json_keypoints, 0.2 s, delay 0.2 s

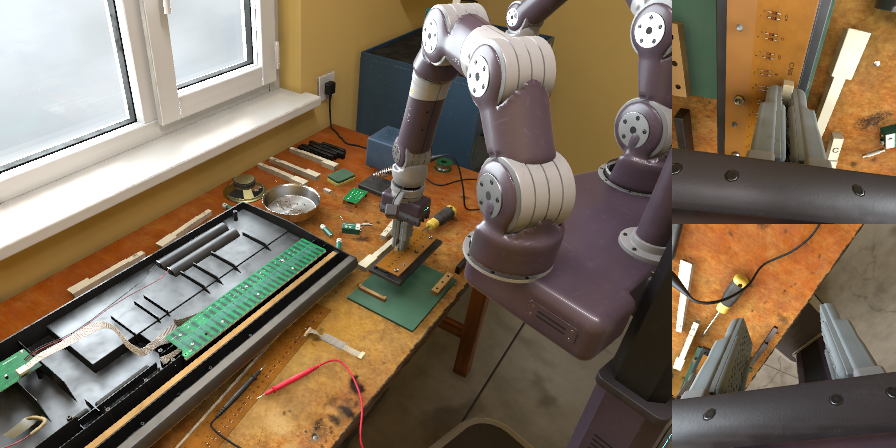R 432 -293 1041, 0 0 -100, -54 -84 0, 60. L 387 61 837, 0 0 -100, 96 26 0, 7. Base. Camera -272 793 1553, 63 -52 -57, -62 -79 4
{"right": {"points": [432.2, -293.4, 1161.0, 453.5, -259.6, 1041.0, 410.2, -326.7, 1041.0]}, "left": {"points": [386.9, 61.3, 957.2, 399.7, 64.5, 837.2, 373.9, 57.5, 837.2]}, "base": [0.0, 0.0, 0.000]}

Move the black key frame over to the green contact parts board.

{"right": {"points": [432.1, -292.8, 1161.2, 453.4, -259.1, 1041.2, 410.1, -326.2, 1041.3]}, "left": {"points": [384.4, 121.7, 942.4, 393.6, 125.0, 822.4, 374.3, 119.7, 822.4]}, "base": [0.0, -0.1, 0.000]}
